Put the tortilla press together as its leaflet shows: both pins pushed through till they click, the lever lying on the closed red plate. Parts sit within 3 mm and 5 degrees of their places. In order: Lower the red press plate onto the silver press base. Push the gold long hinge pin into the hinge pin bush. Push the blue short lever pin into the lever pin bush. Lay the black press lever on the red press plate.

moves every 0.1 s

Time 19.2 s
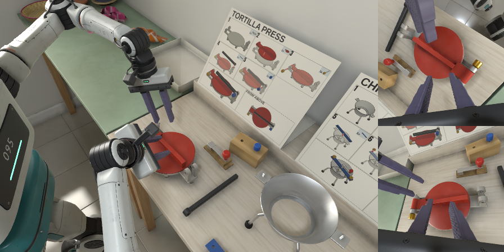C548 R486657374531570564551544426040e475635261 L482659400522596485405525519041e406594454

R569495499494501484500e506482501 L502494495511518501500
R569498501494500484500e504487504 L501494493510517501500
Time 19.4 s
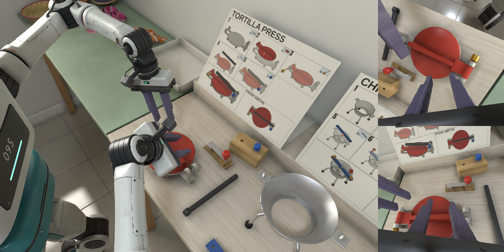C548 R501656374540569560555535424040e477631261 L482658399520598491409522534041e410592452

R568502502494500484500e503491508 L502495490510517501500
R568504503494500484500e503492512 L503495487510518502500
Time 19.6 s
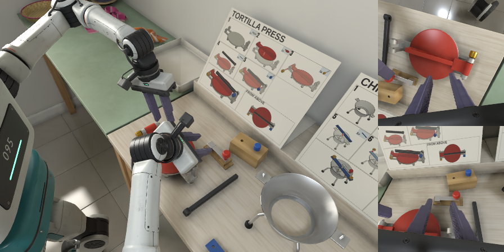C548 R512656374545567558558527423043e478628263 L482657398518598494412519544041e413590449

R568507503494500484500e502494515 L503495485510518502500
R566508503494500485500 L503496484509517502500
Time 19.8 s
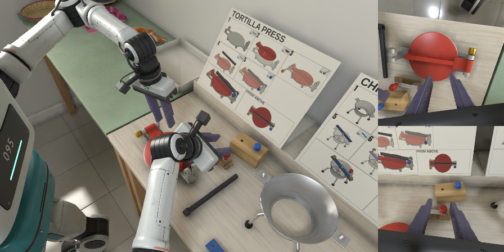C548 R531658375555563554561514422043e478626266 L483655394516599501421512560041e418587446

R557511505495500487500 L503497486507514502500
R545514507497500490500 L503498487506511503500
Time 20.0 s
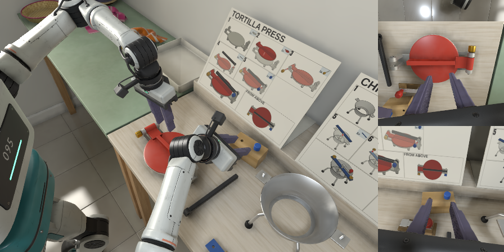C548 R544660376561560552562505422043e478626271 L484654391514599505428507570041e423586442

R530515508498500494500 L503498488505510502500
R516512507 L503498488504510502500
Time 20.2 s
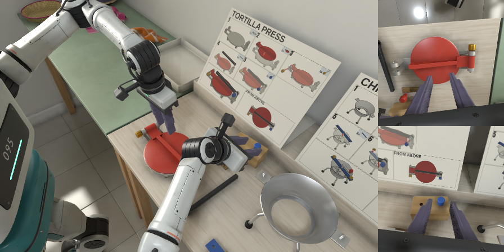C548 R550662377563558551562501422043e477627275 L484654389513599507433503574041e426585439

R506507505 L501499493503506501500
hold
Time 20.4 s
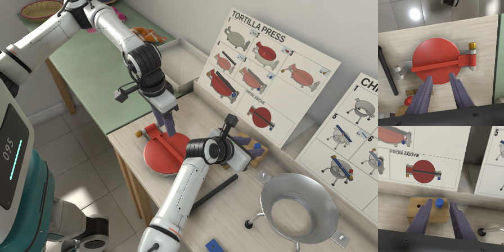C548 R553664379564558551562500422043e477627277 L485654386512599509438500578041e428584437

R499501501500500499500 L500500500500500500500
hold
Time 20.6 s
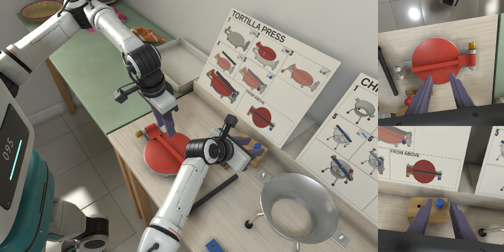C548 R553664379564558551562500422043e477627277 L485654386512599510438500579041e428584437

R500501500 L500500500
hold
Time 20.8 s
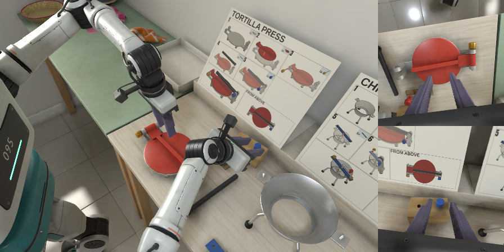C548 R553665379564557551562500422043e477627277 L485654386512599510438500579041e428584437

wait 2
R500501501
hold
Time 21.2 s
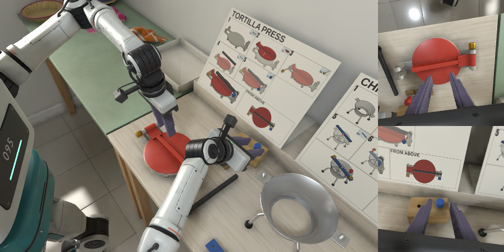C548 R553665379564557551562500422043e477627277 L485654386512599510438500579041e428584437

hold
hold
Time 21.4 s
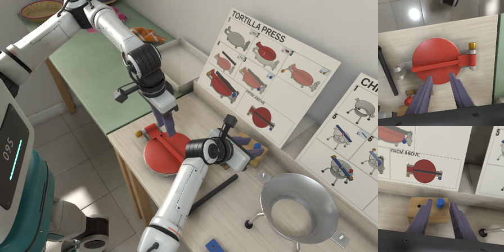C548 R553665379564557551562500422043e477627277 L485654386512599510438500579041e428584437

R503502502
R506505504
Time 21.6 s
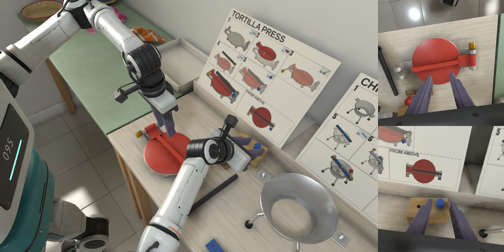C548 R554666380564557551562500422043e477627278 L485654386512599510438500579041e428584437

R509508507
R510509509
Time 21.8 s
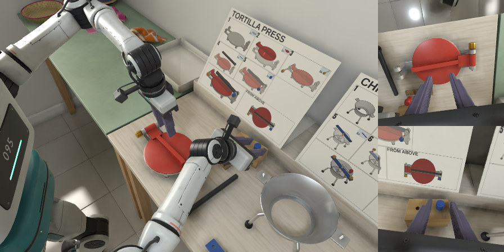C548 R555667381564558551562500422043e476628281 L485654386512599510438500579041e428584437

R508508508
R506506505
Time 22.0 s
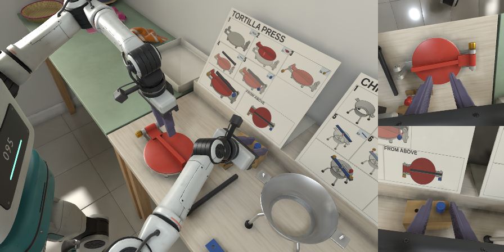C548 R557669383564558551562500422043e475628284 L485654386512599510438500579041e428584437

R504503503
hold
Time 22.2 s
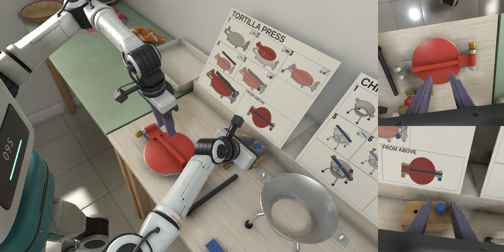C548 R558670384564558551562500422043e475628286 L485654386512599510438500579041e428584437

hold
R500500500501500500460
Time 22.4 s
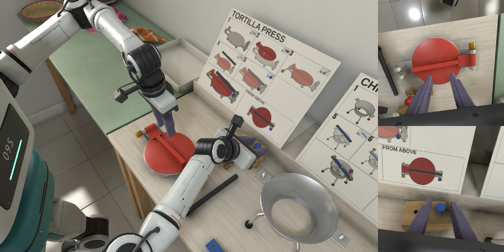C548 R558670384564557551562500422043e475628286 L485654386512599510438500579041e428584437

R500500500501500500460
R500500500500500500460
hold
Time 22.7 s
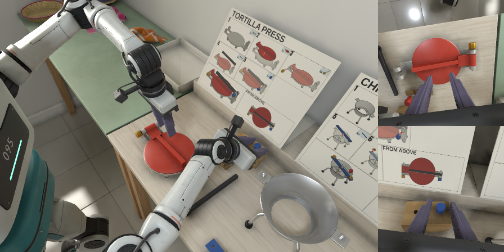C548 R558670384564557551562500422043e475628285 L485654386512599510438500579041e428584437

hold
hold
hold
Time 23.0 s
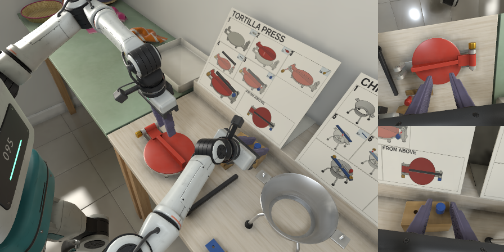C548 R558670384564557551562500422043e475628285 L485654386512599510438500579041e428584437

hold
R500500500500500500469
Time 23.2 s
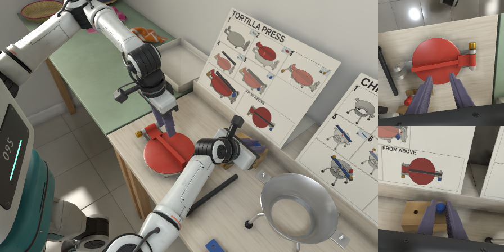C548 R558670384564557551562500422021e475628285 L485654386512599510438500579041e428584437

hold
hold
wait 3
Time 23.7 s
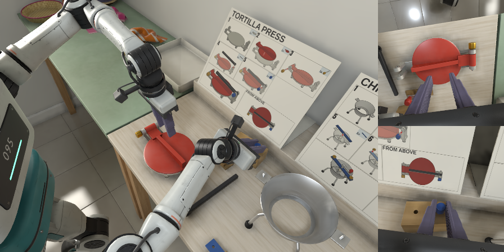C548 R558670384564557551562500422021e475628285 L485654386512599510438500579041e428584437

R500491500
R500481500
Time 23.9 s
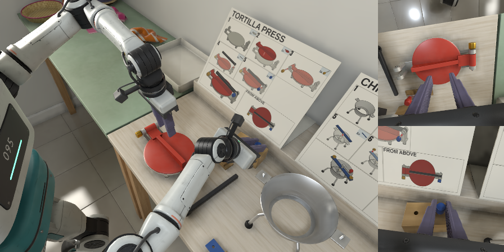C548 R558668384564557551562500422021e475627285 L485654386512599510438500579041e428584437

R499471500
R498466499500499501500
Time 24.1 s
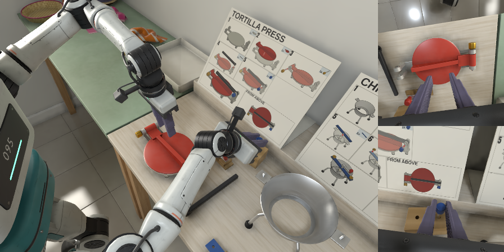C548 R558660384564557551562500422021e476625285 L485654386512599510438500579041e428584437

R494465499498494501500
R487468498497488502500 L501499500
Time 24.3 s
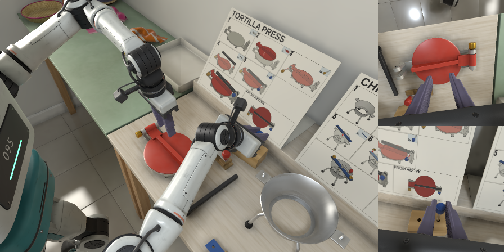C548 R556653383560559554567499426021e477621283 L485654386512599510438500579041e428584437

R478472494495480503500 L506496498
R471475488494473502500 L511493496
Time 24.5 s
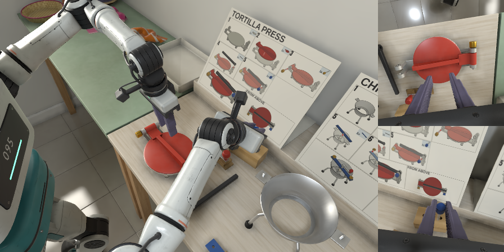C548 R551647382550562560578498438021e479617279 L487653386512599510438500579041e429584436

R467477480494468500500 L513492495
R465478472494466497500 L514492495
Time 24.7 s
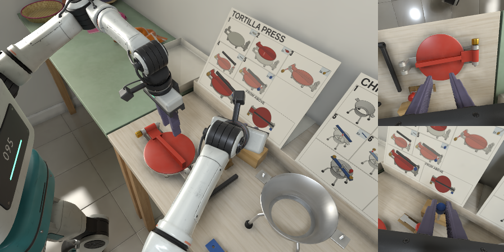C548 R544642376535565568591494459021e480616271 L490651385512599510438500579041e430583434

R464478464495465493500 L518491492
R464480458497465489500 L521491489
